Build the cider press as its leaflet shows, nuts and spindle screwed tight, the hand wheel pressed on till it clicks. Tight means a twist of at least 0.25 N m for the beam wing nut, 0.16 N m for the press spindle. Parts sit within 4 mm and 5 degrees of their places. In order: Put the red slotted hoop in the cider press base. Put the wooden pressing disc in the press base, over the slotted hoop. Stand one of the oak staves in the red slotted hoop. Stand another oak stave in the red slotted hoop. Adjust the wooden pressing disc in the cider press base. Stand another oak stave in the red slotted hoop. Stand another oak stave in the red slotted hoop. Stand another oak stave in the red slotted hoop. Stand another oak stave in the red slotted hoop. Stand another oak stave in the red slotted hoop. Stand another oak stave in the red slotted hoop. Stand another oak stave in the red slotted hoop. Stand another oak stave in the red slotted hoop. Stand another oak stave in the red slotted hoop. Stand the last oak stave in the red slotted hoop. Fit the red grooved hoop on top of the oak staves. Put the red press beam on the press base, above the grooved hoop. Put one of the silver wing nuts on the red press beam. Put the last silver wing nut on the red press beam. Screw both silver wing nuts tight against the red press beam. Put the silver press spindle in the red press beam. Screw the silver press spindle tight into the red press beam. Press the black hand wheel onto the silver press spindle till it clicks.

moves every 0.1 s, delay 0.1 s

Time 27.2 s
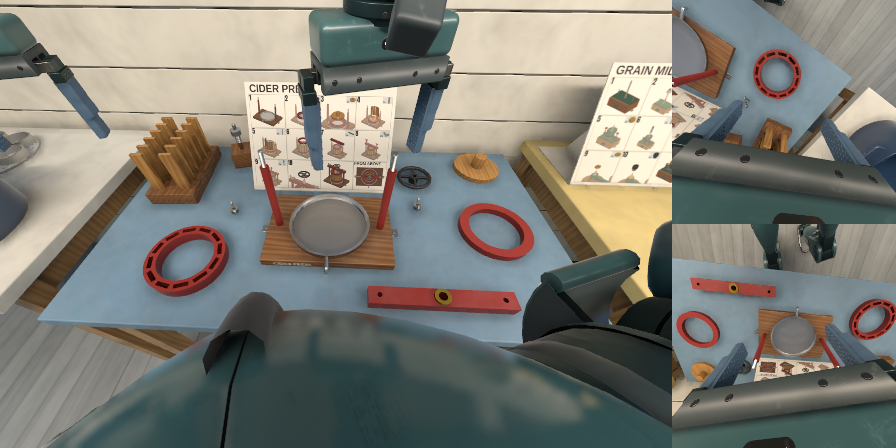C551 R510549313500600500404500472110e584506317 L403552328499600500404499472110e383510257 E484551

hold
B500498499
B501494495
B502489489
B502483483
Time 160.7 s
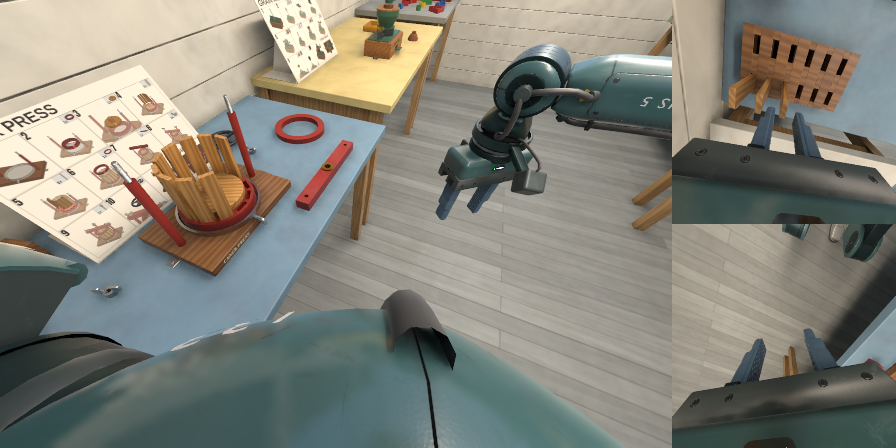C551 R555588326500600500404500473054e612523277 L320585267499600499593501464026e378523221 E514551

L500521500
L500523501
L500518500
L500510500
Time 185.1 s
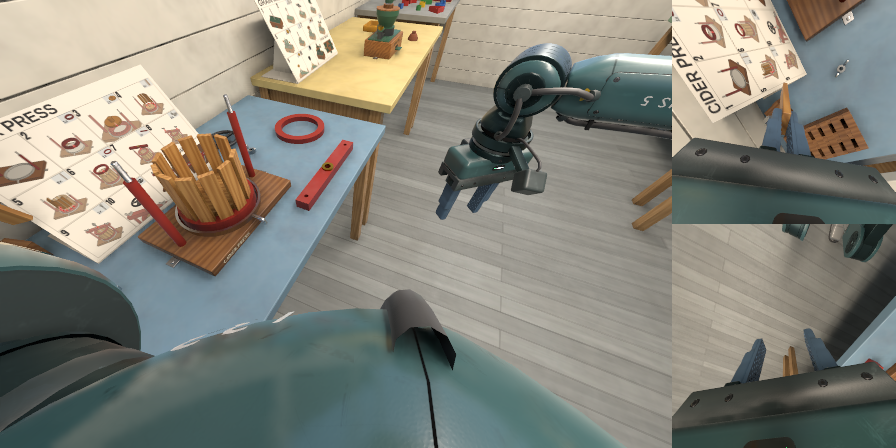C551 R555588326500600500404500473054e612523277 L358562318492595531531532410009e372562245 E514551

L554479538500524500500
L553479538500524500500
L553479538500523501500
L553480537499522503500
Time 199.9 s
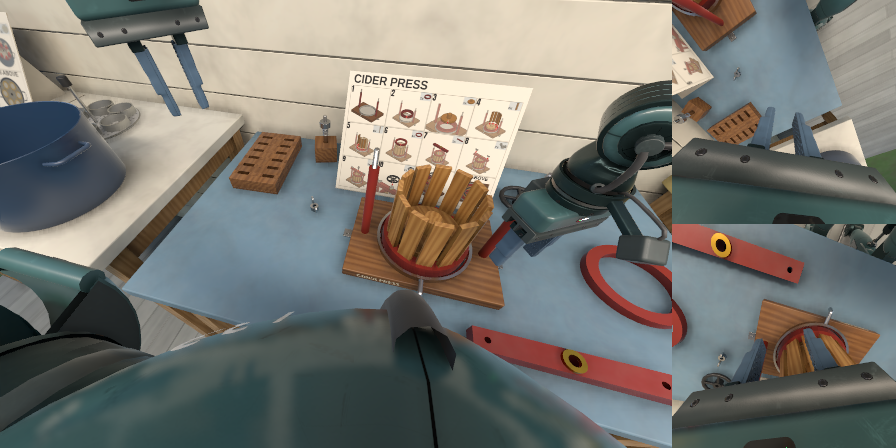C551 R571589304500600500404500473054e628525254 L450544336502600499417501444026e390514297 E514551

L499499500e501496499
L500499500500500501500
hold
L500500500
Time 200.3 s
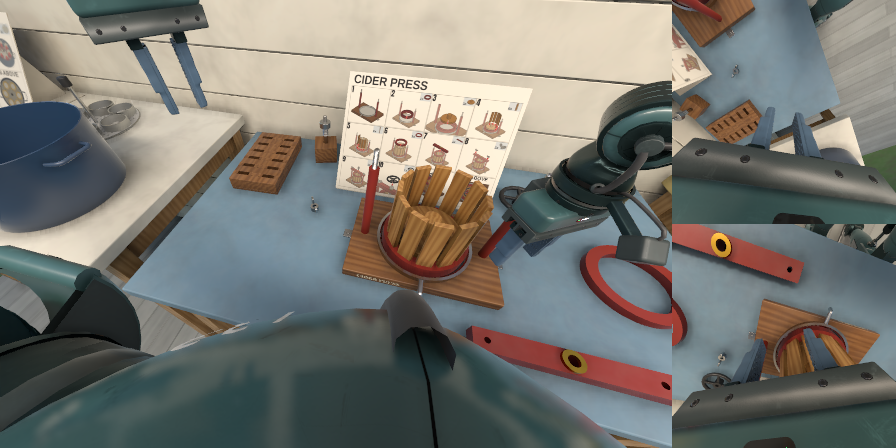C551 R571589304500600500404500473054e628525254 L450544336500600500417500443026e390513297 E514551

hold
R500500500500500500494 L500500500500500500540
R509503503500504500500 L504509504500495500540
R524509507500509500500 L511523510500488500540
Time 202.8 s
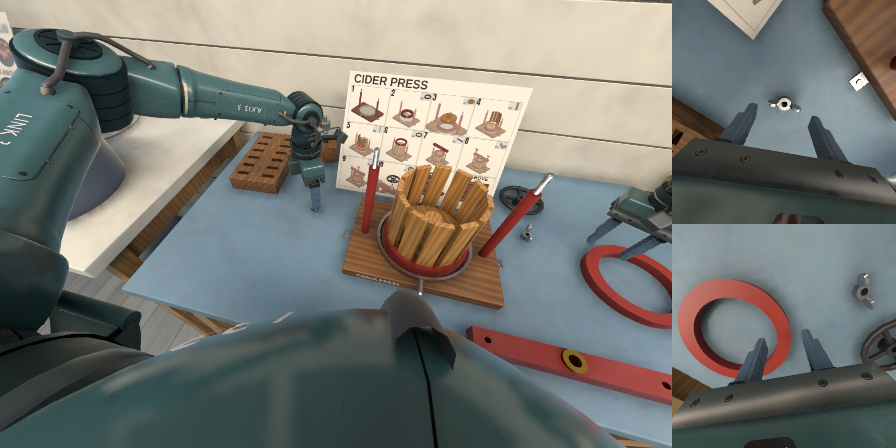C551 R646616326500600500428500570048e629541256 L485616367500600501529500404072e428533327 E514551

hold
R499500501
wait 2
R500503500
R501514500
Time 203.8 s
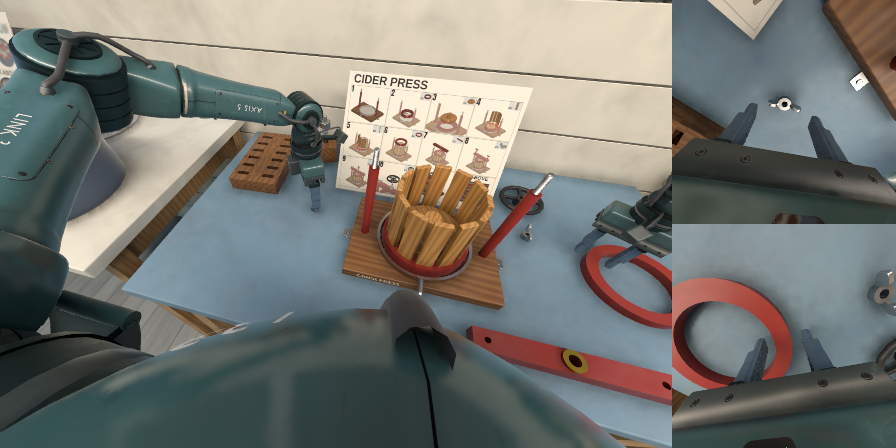C551 R646627327500600500428500570048e627545258 L485616367500600501529500404072e428533326 E514551

hold
hold
R500499500500500500460
R500500500500500500460
R500500500500500500460
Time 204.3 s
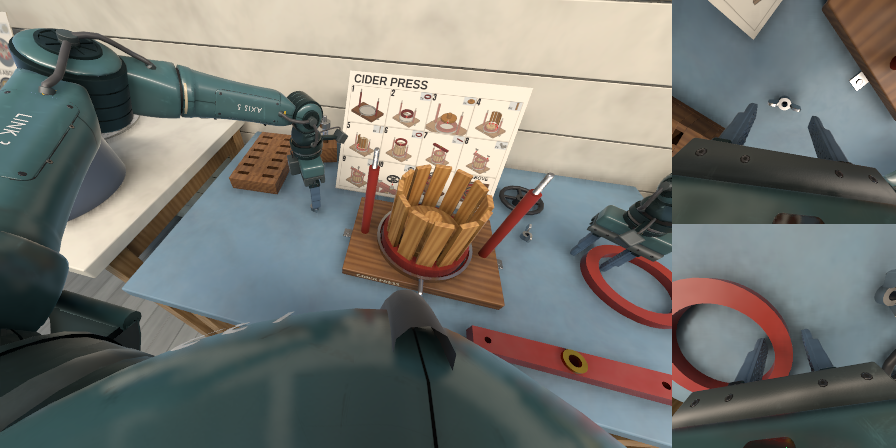C551 R646629326500600500428500570047e627547259 L485616367500600501529500404072e428533326 E514551

R501500500500500500462
hold
hold
hold
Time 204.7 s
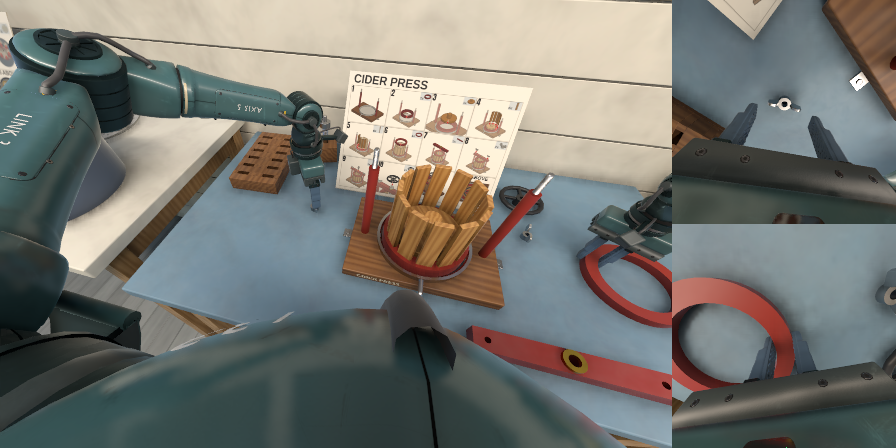C551 R646629326500600500428500570024e627547259 L485616367500600501529500404072e428533327 E514551

hold
R497483502500502500500e502489499
R493464504500506500500e503479495 Le501498500
R486447508500513500500
R480439513500519500500
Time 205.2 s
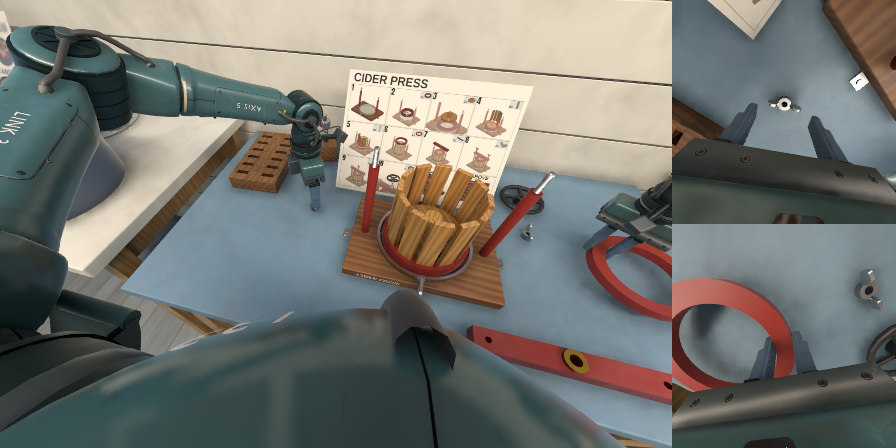C551 R644618328500600500433500575024e628543257 L485616367500600500529500404072e428533326 E514551

R477438515499522500500
R475437516499523500500
R475438515499523500500
R476438514499522500500
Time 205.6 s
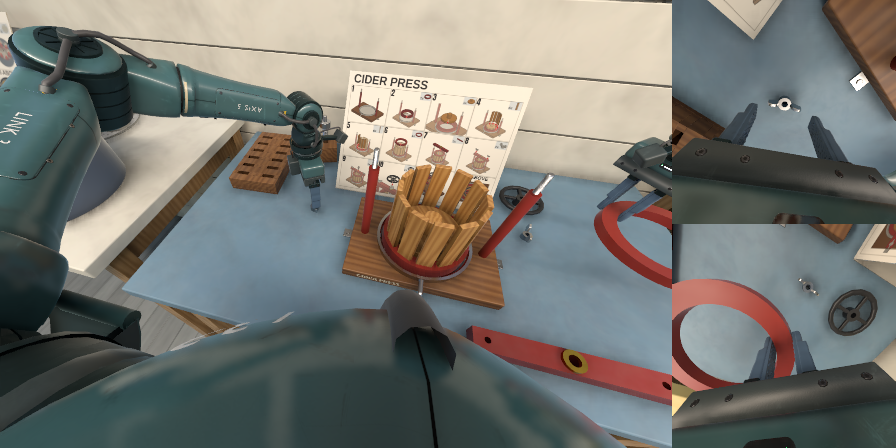C551 R634592334500600501462499593024e627532258 L485616367500600500529500404072e429532326 E514551

R475439514499522500500e485471516
R471441515499523500500
R463447515499525500500
R454455515499526500500
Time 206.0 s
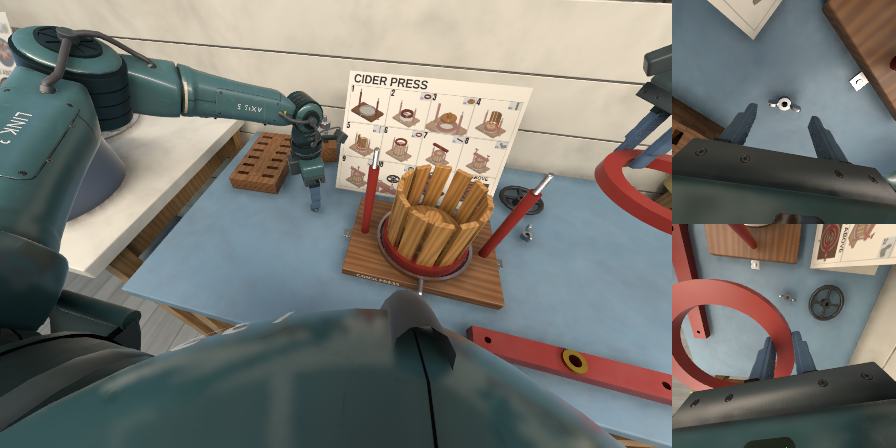C551 R622566341500600500497500600024e621520264 L485616367500600500529500404072e429532326 E514551

R445468513499526500500
R439480511499525500500
R435491510499524500500
R433498509499523500500e477489517
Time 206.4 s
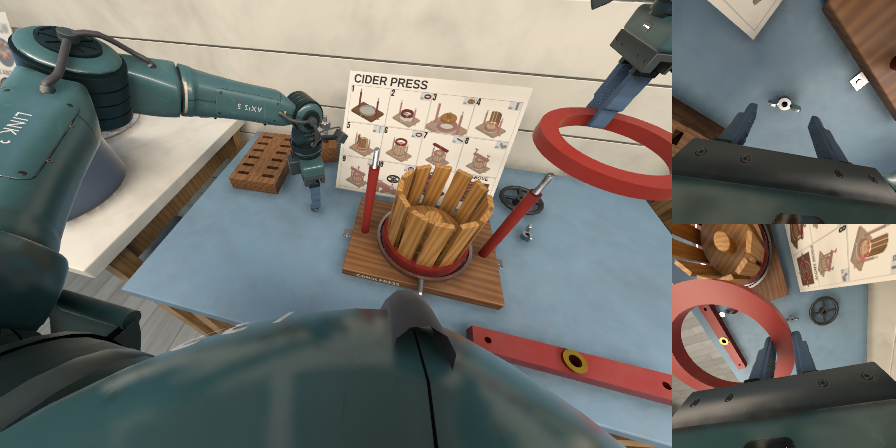C551 R598554346500600500536500593024e612512272 L485616367500600500529500404072e429532327 E514551

R435508509499522500500e476492518
R439519508500521500500e477498519
R452537507499517501500e484509517
R467549505499511501500e491517515
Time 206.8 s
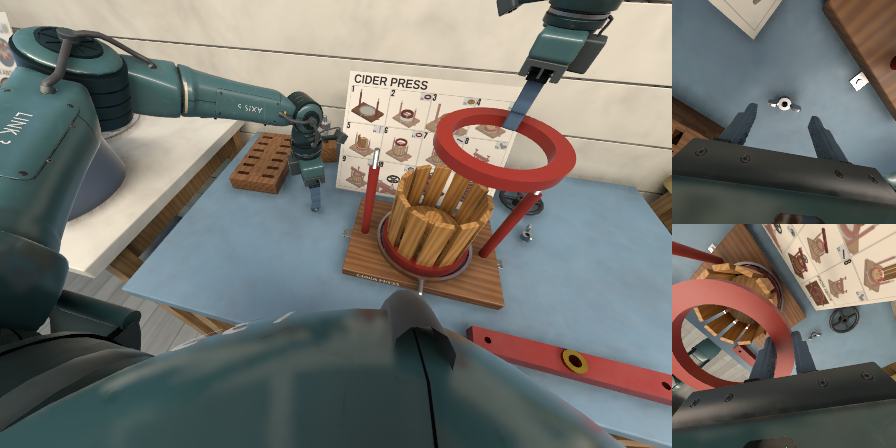C551 R571560349501600501564499577024e602509279 L485616367500600500529500404072e429532327 E514551

R484546503500506501500e498517510
R494535501500502501500
R499519500
hold
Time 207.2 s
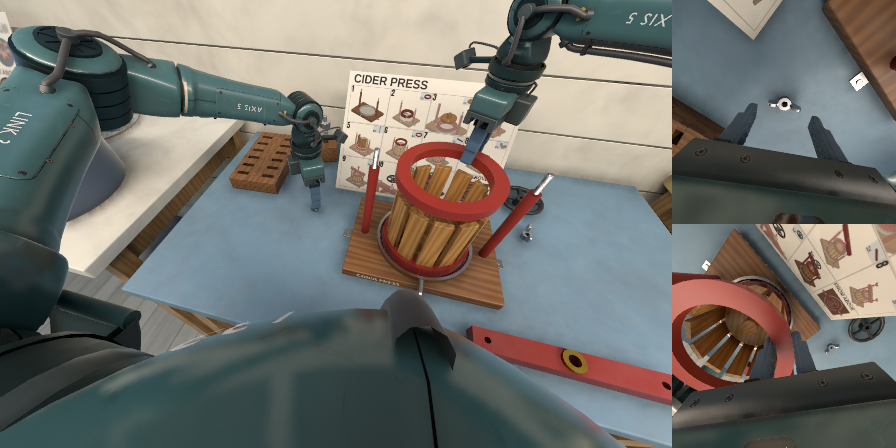C551 R564578350501600501570499572024e600516284 L485616367500600501529500404072e429532327 E514551

R501500499
R500500499499500501500
R500500500
hold
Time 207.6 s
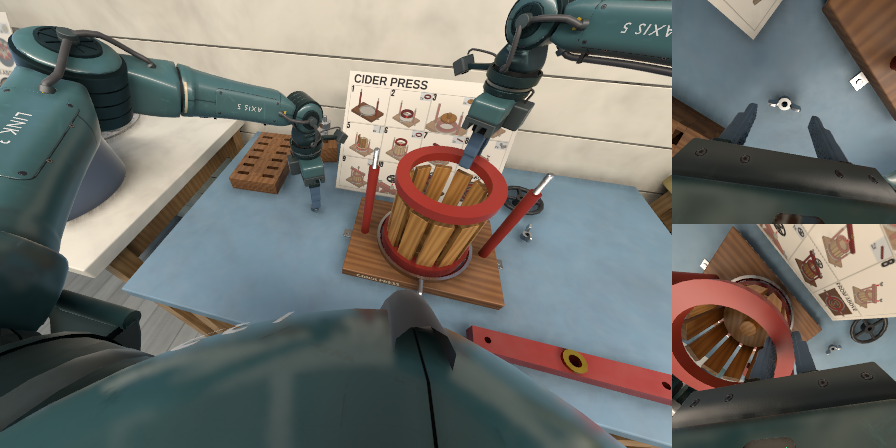C551 R564579350500600500570500572024e600517284 L485616367500600501529500404072e429532326 E514551

hold
hold
R501505498499500501500
R501512497498500502500
R501513498
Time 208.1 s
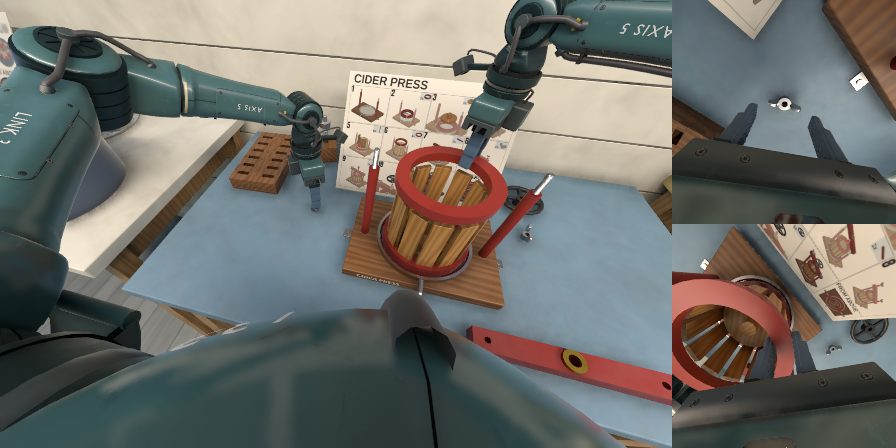C551 R564579350500600500570500572024e601517284 L485616367500600500529500404072e429532326 E514551

R501510499
R500509499
R500511499
R500508500
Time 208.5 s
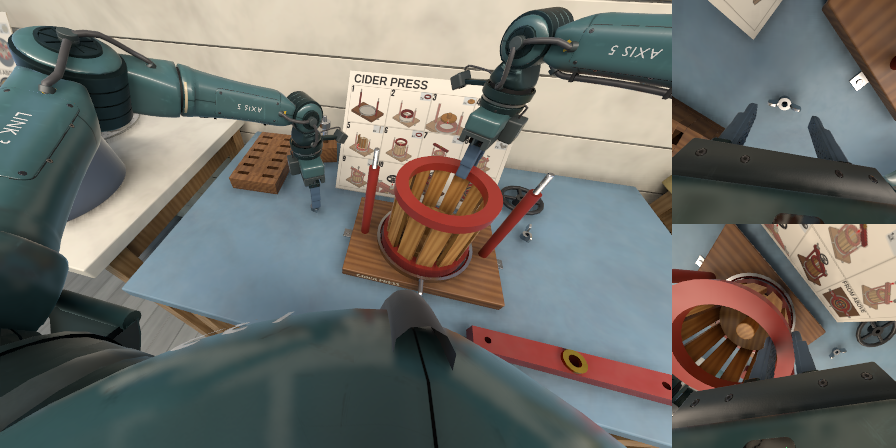C551 R565585349499600499570502572024e601520284 L485616367500600500529500404072e429532326 E514551

hold
hold
R500500500500500500519
hold
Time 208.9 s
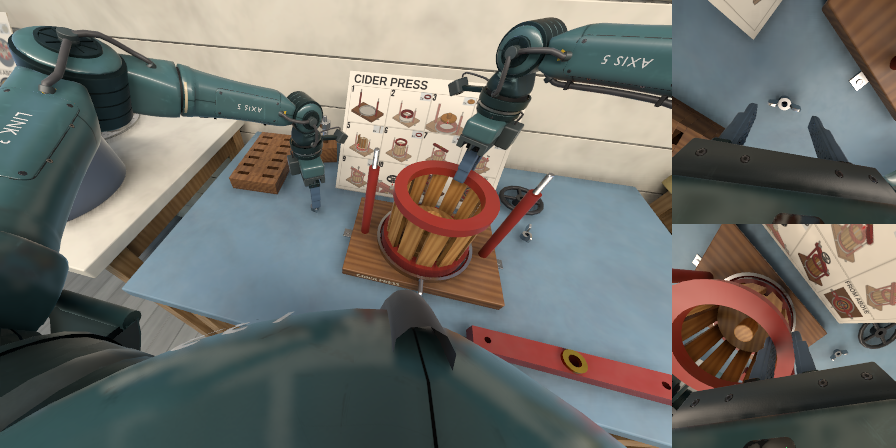C551 R565587350499600499570502572024e602521285 L485616367500600501529500404072e429532327 E514551

hold
R500497500
R500482499
R499468495500499500500
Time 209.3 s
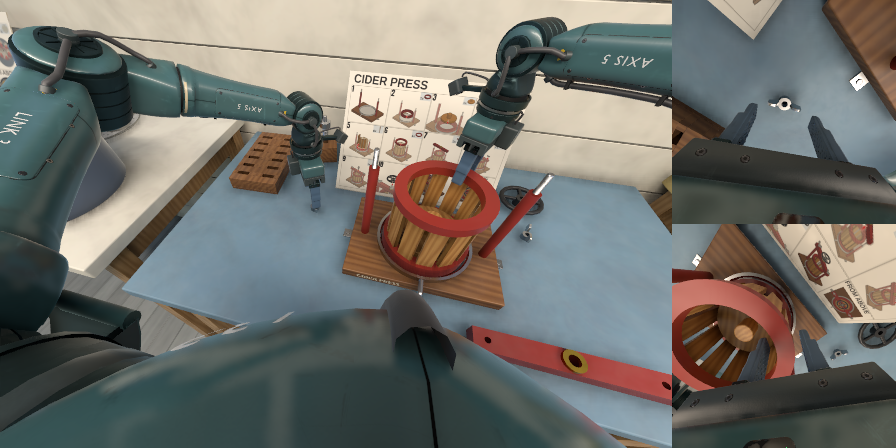C551 R565586349499600499570502572043e602521285 L485616367500600500529500404072e429532327 E514551

R497468475500496500500
R496477454500493500523
R499490441500491500500e530485464
R502501437500490500500
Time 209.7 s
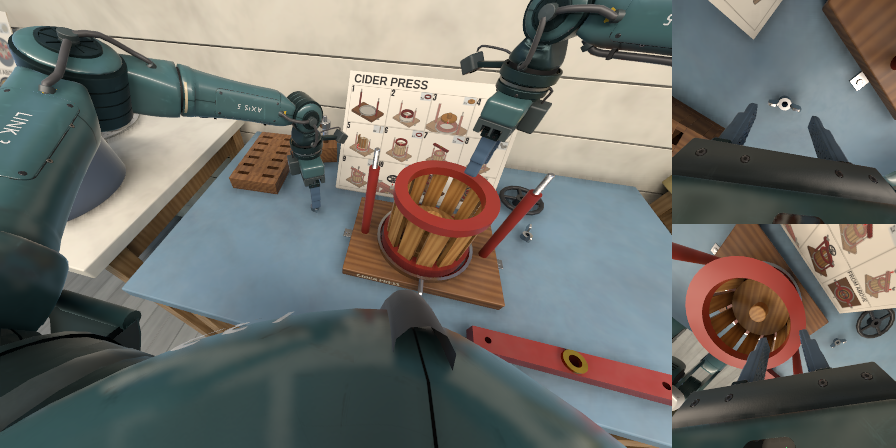C551 R564574339499600499566501575047e607514277 L485616367500600500529500404072e429532326 E514551

R510511437500489499500
R519518439500489499500 L500500500
R527524444499489500500
R533527450499489500500
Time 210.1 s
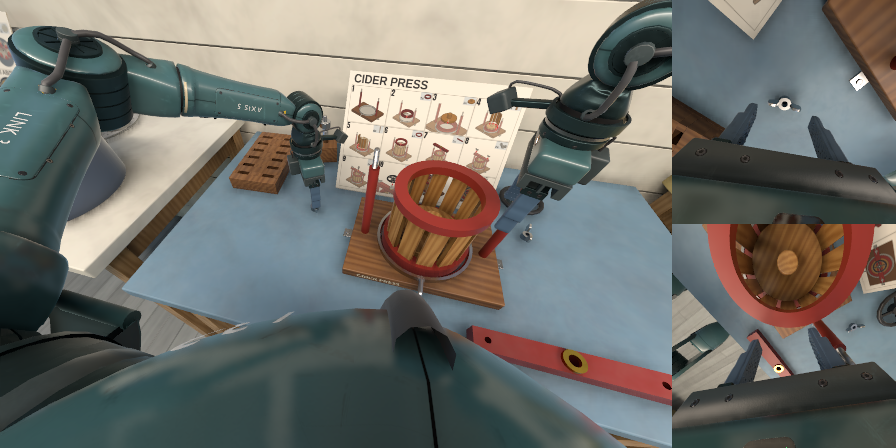C551 R568577312500600500553500585066e622514259 L485616367500600500529500404072e429532327 E514551

R538530453499490500500
R540531455499490500500
R541532455499490499500
R540533457500490499500
